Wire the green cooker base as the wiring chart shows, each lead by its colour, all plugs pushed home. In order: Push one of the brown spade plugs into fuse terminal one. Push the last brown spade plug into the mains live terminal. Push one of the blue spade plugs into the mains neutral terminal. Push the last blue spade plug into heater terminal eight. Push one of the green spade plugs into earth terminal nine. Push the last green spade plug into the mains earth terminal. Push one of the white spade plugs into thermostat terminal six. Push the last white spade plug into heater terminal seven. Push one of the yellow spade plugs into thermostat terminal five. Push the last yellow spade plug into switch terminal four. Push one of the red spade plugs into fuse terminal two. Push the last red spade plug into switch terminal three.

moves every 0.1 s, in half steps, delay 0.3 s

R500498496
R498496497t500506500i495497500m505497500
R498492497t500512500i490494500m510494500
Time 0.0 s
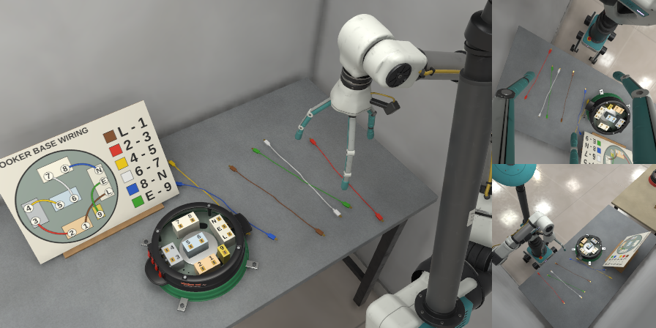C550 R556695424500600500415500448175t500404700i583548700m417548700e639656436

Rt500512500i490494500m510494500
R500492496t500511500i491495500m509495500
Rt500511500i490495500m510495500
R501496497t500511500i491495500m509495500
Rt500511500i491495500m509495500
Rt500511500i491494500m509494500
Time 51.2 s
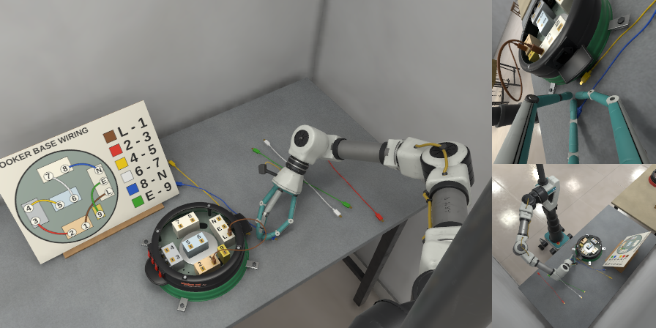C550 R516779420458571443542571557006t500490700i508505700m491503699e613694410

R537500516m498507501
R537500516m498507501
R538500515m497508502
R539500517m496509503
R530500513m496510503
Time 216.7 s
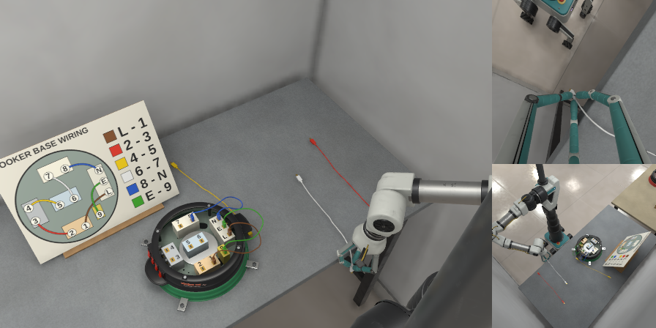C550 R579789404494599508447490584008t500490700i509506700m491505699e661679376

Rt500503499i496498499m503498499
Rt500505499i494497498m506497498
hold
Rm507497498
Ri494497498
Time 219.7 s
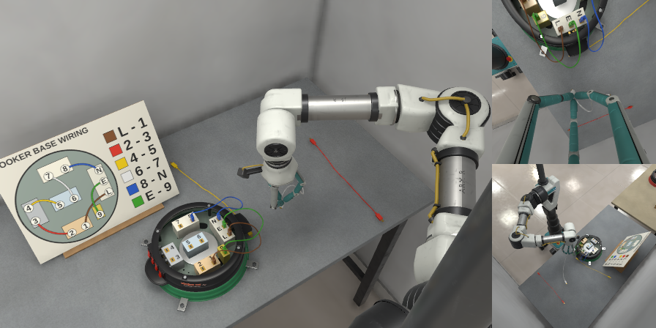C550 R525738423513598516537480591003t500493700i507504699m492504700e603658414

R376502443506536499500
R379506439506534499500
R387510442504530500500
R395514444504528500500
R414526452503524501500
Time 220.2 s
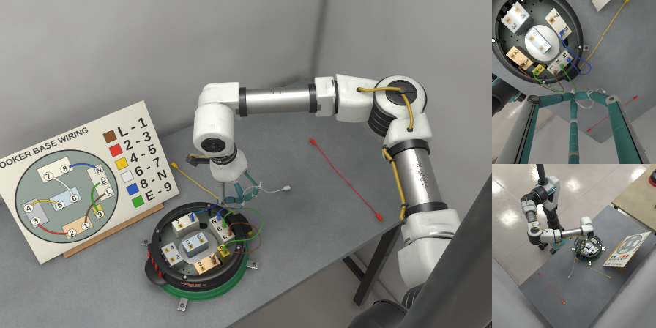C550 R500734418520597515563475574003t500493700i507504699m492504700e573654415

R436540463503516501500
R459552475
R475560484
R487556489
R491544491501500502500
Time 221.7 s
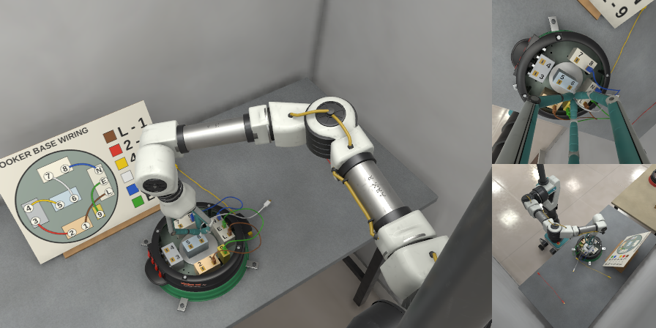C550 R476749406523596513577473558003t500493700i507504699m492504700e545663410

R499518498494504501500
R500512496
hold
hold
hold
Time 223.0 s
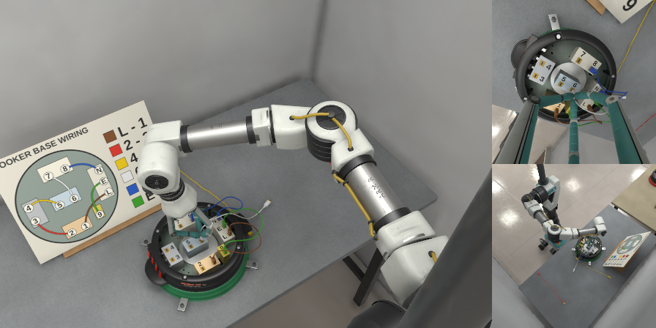C550 R476753406523597507579477557003t500493700i507504699m492504700e546666411

R500504496517504502500
R499504494
R500506496
hold
R499508498502500499500
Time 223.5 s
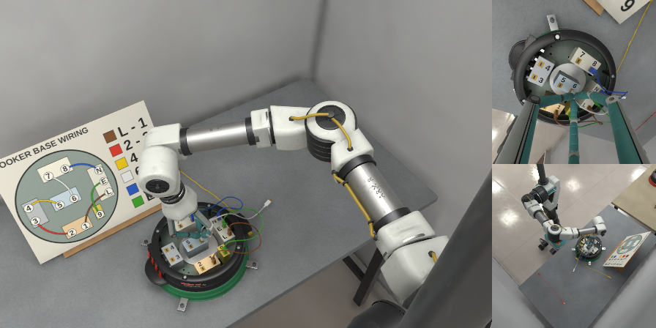C550 R476754406522597511580475555003t500494700i507504700m492504700e546666410

hold
hold
R501506497
hold
hold
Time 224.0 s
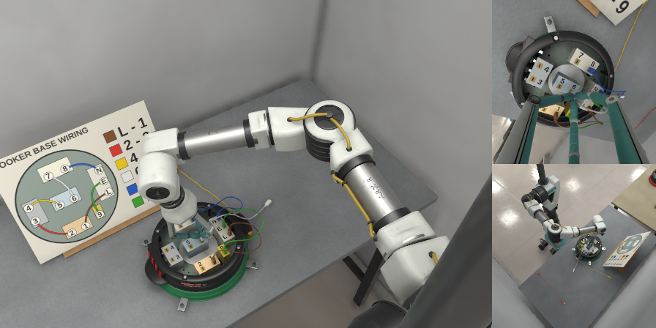C550 R475755406522596515580473553003t500494699i507504700m492505700e545665410

hold
hold
hold
hold
R498506497
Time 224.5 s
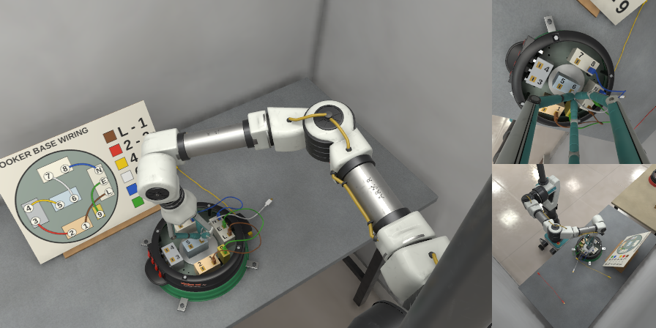C550 R475755406523596515580473553003t500494699i507504700m492505700e545665410

R498508497
R500510496
R501514497
R501516497
hold
R499518498
R499520498
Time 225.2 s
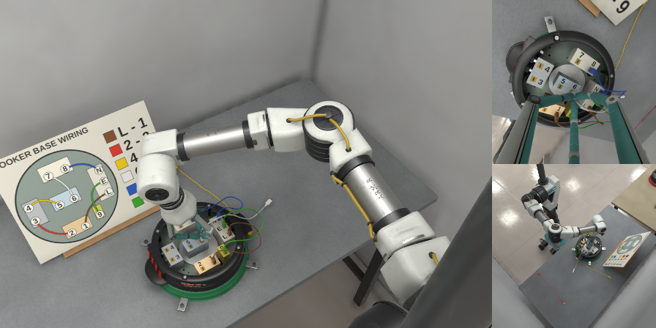C550 R475755405523596515580473553003t500494699i507505699m492505700e544666410

R499518498
R501516497
hold
hold
hold
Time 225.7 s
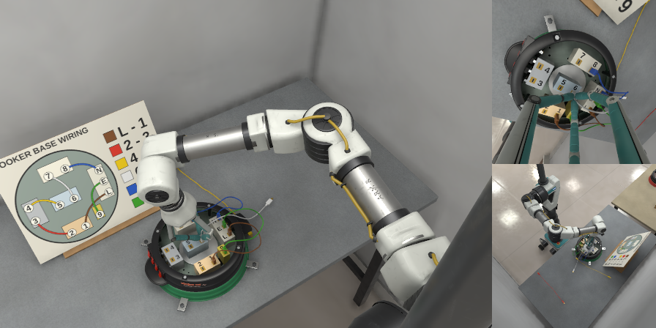C550 R475756405523596515580473553003t500494699i507505699m492506699e544666410

R502508499
R502506499
hold
R501504497
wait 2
R501502497
R501498497
Rt500498500i500499500m500499500
Rt500494500i504502500m497501500
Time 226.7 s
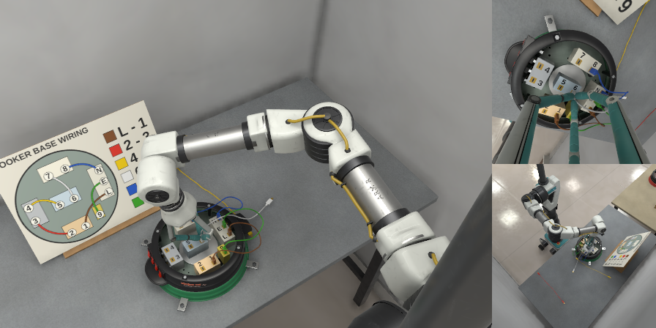C550 R475756405523596515580473553003t500494699i507505700m492505700e544666410

Rt500491500i506504500m495503500
Ri506504500m494503500
Rt500496500m496502500
Rm499501500
hold
R499496498
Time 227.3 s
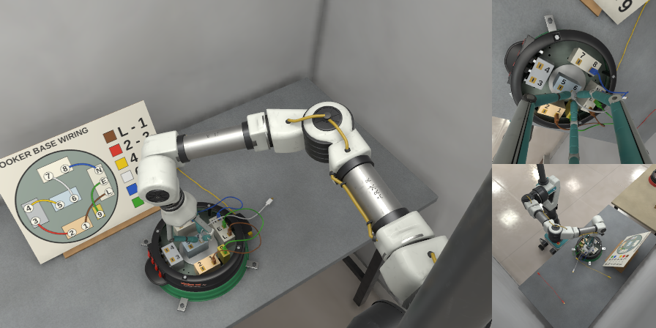C550 R475756405523596515580473554016t500485700i513508700m487507700e544666410

R499488498
R499476498
R499458498
R501444497e506468499
R505436502503504501500e512464500
R514436513504512503500t500503500i497498500m503498500
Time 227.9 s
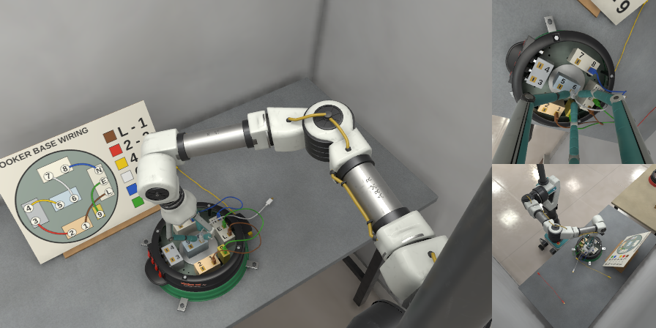C550 R475754406522596515580473553019t500484700i514508700m486508700e545666410

R534450532508526502500t500505500i495497500m505497500
R552470551512542505500t500505500
R568490568516552505500t500510497i488493495m513492495
R575500577517558506500t500501500i499499500m501499500
R582504580519564505500
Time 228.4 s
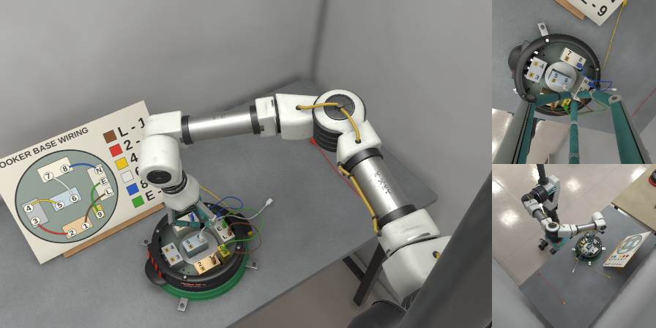C550 R479743409522596516585473545011t500488700i510506700m490506700e548659410

R586504587520568507500e578496516
R588504588522570506500
R588506588523568508500
R583512582520564507500
R574514575519558505500
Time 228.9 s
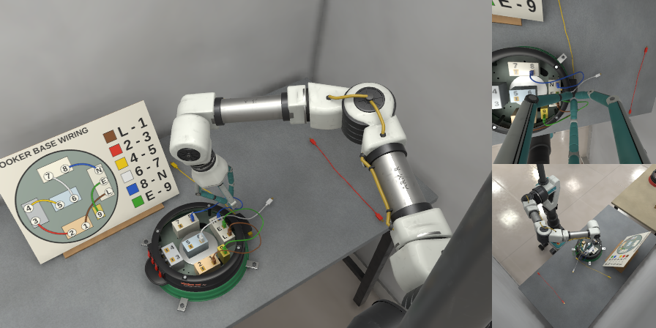C550 R495743426525595517597474501006t500490699i508505700m492504700e563658414

R559516561515548506500
R543512545511536503500
R525506525
R512502509504510500500
hold
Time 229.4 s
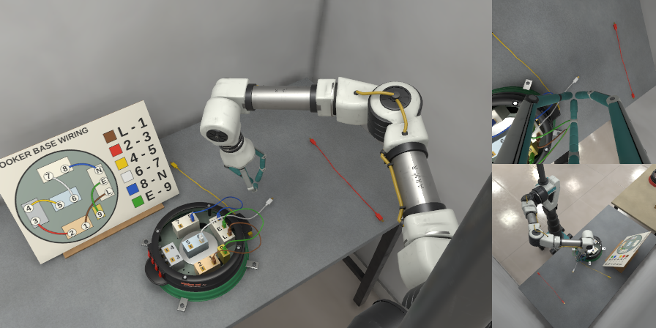C550 R511746442528594518589482458007t500490699i508505700m492505700e576658416

hold
hold
R502512495503494496500
R504530495504488495500
R509562492510478490500
R512588493515468485500
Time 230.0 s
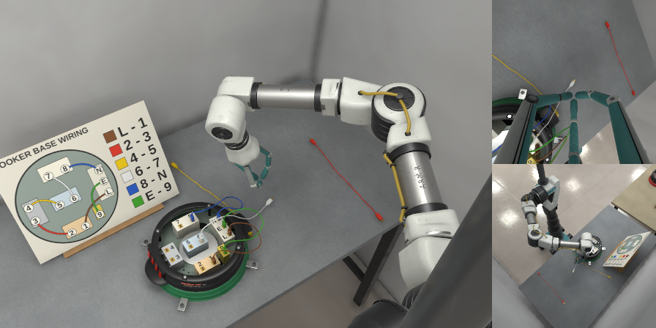C550 R514747445529594518586483452007t500490699i508505700m492505700e578659416

R516604491517462481500e474534503
R516608491517462481500e471536502
R514590492515468485500e478528501
R510566494510476490500
R506536494506486494500
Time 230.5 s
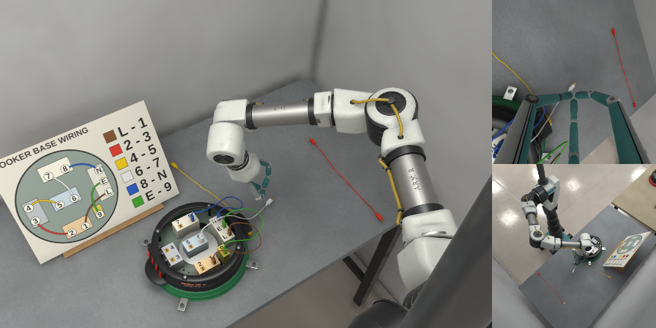C550 R516760445532590530591479465007t500490699i508505700m492505700e576663417

hold
hold
hold
R501498497
hold
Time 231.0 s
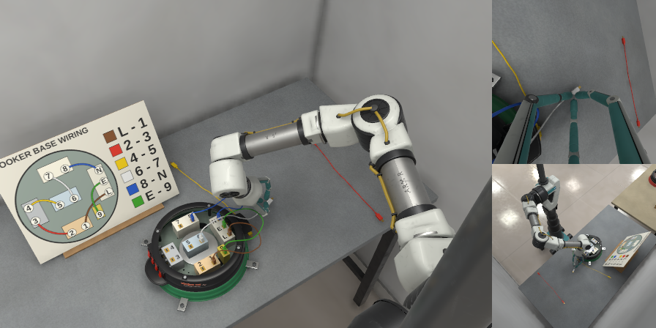C550 R518773445533585541594474478007t500490699i508505700m492505700e571667417

R502506499500498500500
R505518502
R506528503500496500500
R507530505
R505524504
R503516501
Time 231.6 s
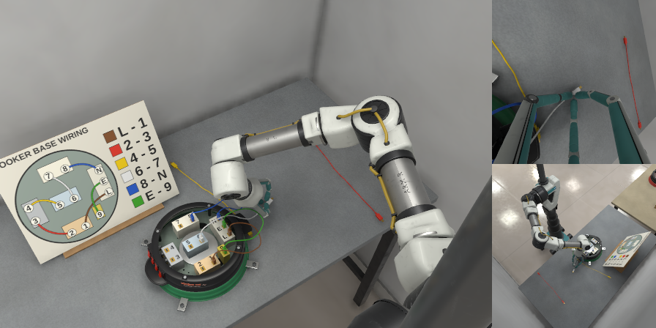C550 R518775445533585541594473479007t500490699i508505700m492505700e572668417

R504508503
R508502509
R518502520500506500500m499500500
R527502531500514500500
R531502535500518500500m498501500
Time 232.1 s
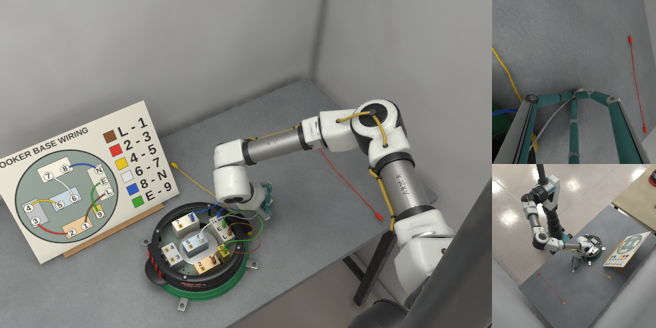C550 R519779446532585542594474480006t500491699i508505700m492505700e572671417

R531500535t500498501
R527500528t500497501
R521500521
R509500516502502499500
R495500516502504499500
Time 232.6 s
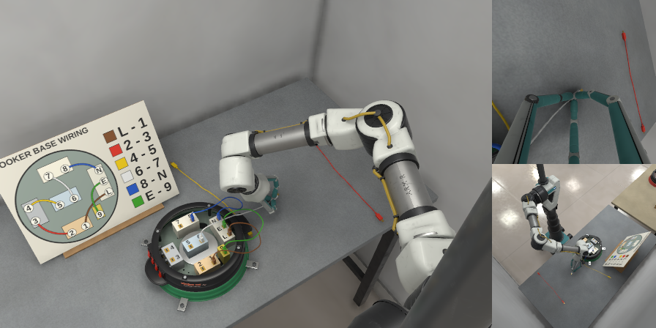C550 R525779452536585539593474473006t500491699i508505700m492505699e575672417

R488502516506504494500t500497502m499500501
R490504510514504488500
R493504504521502479500t500496502
R497504499524500477500
R497504499522500478500t500495501
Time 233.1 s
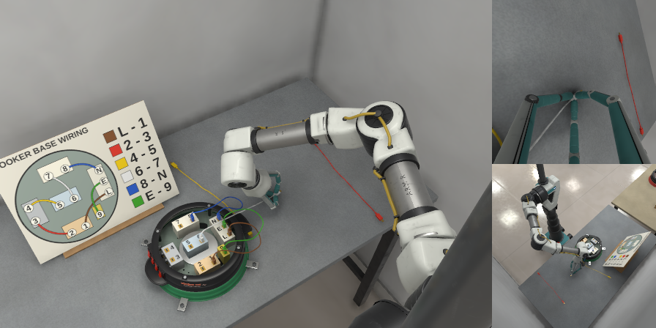C550 R525779456538584539592473471007t500491699i509505700m491506699e575672417

R499502498m499499500
hold
Rt500496501m500499500
hold
hold
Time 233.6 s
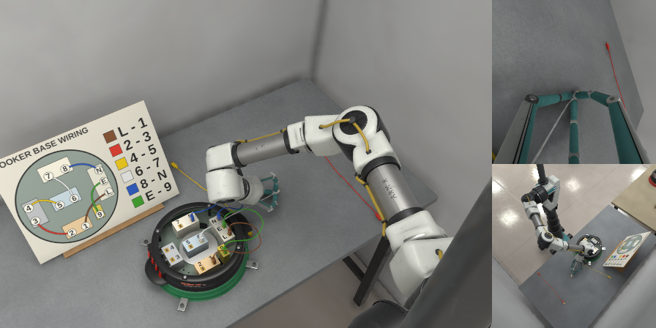C550 R525779457548572549587465466008t500490700i508505700m490505700e563674416

R500498500508500493500
R499498498514500488500
R499496498516500487500
R499492498512500489500m501500500
R503480501512500489500t500499500
R505470502515500485500t500502499
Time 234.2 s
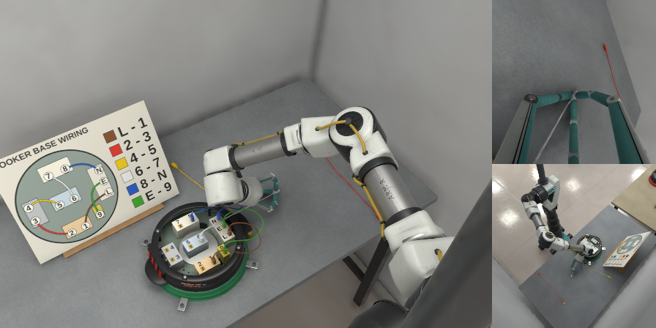C550 R526779457550569552586464465009t500488700i509505700m490505700e561675415

R504462503518500483500t500503499
R504460503520500482500t500503499
R503460501520500482500t500503500
R503460501518500483500
R502460499516500484500t500503500
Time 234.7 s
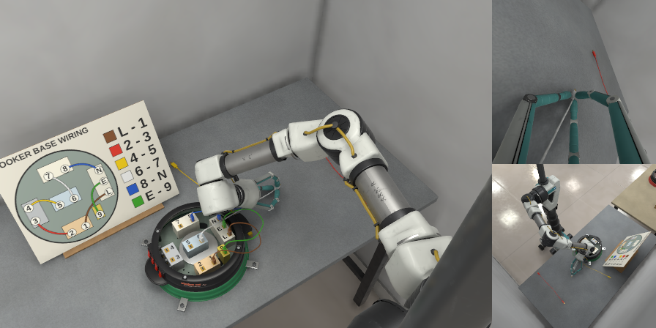C550 R527774458556559558583459461009t500487700i509505700m491505700e555675414

R503460501516500484500m501499500
R502460499516500484500t500502499
R501462497518500483500
R499472498514500488500
hold
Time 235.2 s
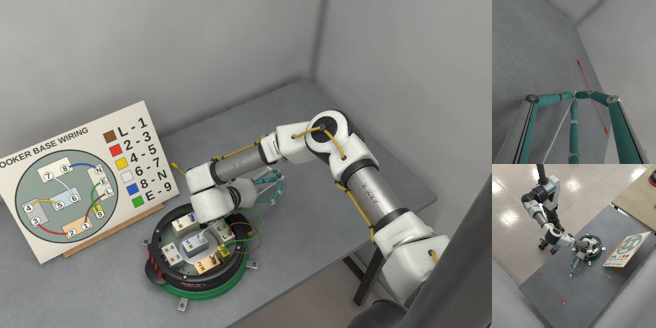C550 R527766459562544565578455456007t500490700i508505700m491506700e548673412

R501492497m501499499
R501496497t500499500
hold
hold
hold
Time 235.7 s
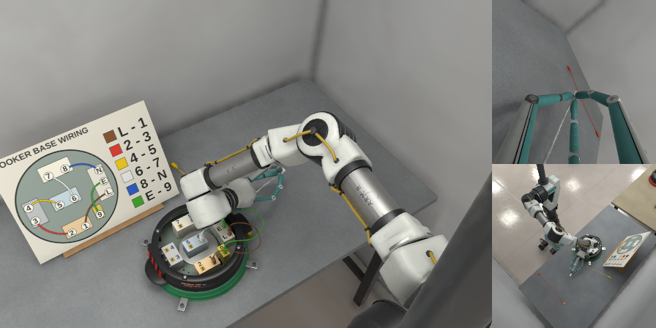C550 R528760459565534568574453452006t500491699i508505700m491505700e545673410

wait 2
R498498497t500502500i499499500m501499500
Rt500503499i495497498m504498499
Rt500504499i494497498
Rm505497498
Rt500503499i496498499
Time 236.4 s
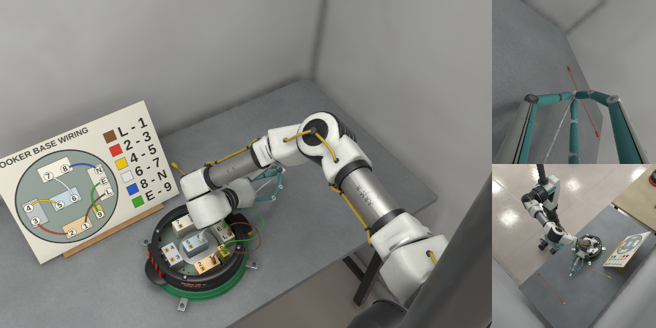C550 R528760459565534568574453452006t500490699i508505700m492505699e545673410

hold
hold
R496488493495494503500t500503499
R491478491487488510500
R483460486473478517500
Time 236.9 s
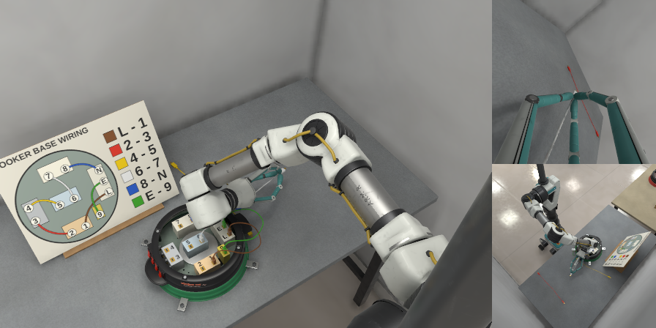C550 R528760459565534568574453452002t500492699i505503699m493504699e544673410

R476446481462468526500
R468436476455458530500t500504499i496498498m505497498
R463434475450452530500i495497498m506496498
R457440472448446522500e626424505
R449448474449440515500t500505499i495497498
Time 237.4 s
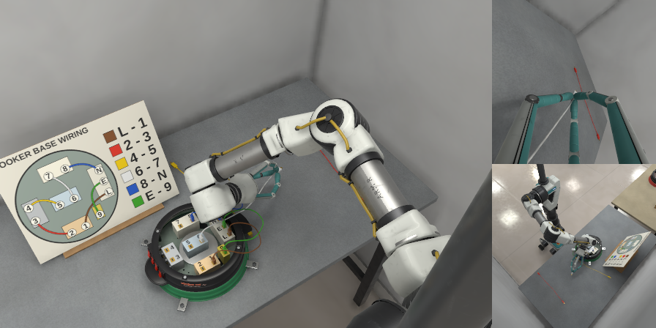C550 R525756458555547569582454466002t500492699i505503699m493504699e553664413

R441456473449436508500
R438462475452434504500
R435466474454432500500t500504499i496498499m505497498
R433470475454430500500t500503499
R433472478453428499500t500502499i497499499m503497499
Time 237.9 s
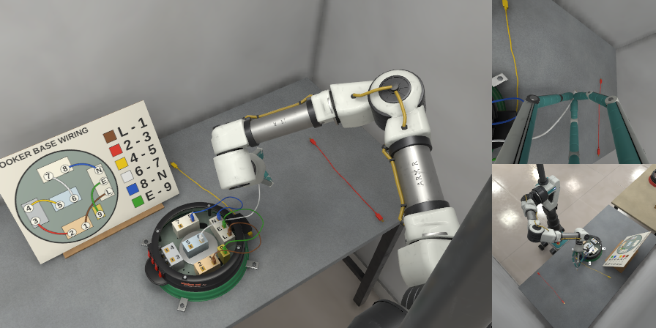C550 R513747453520577560592464516001t500492699i505503699m493504699e577649414

R433472478453428499500i498499499
R433474474458428494500t500502499m502498499
R429476467463428491500t500502500i499499500
R426480454469426485500
R424482446475424480500t500502499i498499499m503498499
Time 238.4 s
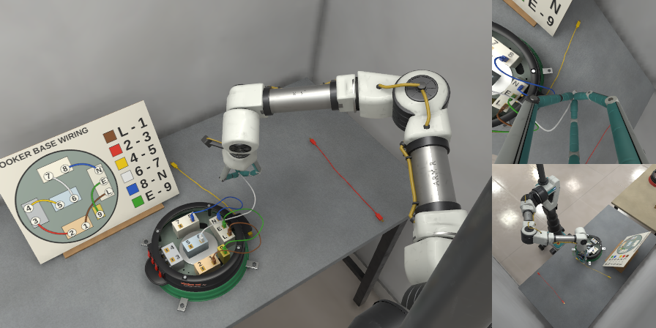C550 R498743446497594535570477568002t500492699i505503699m493504699e586650414

R425486439477422476500t500502499i498499499
R424486437481422474500e392506487
R424488435484422475500
R424486435484422475500
R427488435485422474500
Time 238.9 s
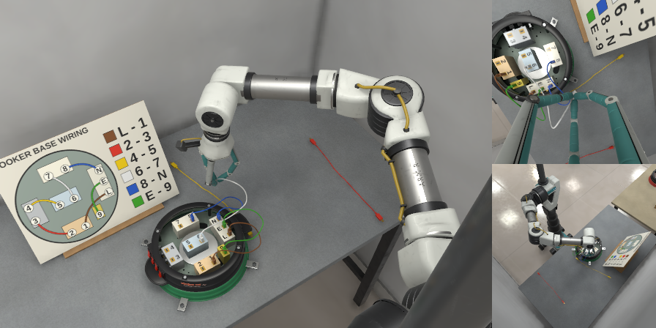C550 R483739436496599510524491597002t500492699i506503699m493505699e573654415

R432492440488422475500
R441496448493420479500
R453500457499420482500m502498500
R465504467503420485500
R473510472507422487500
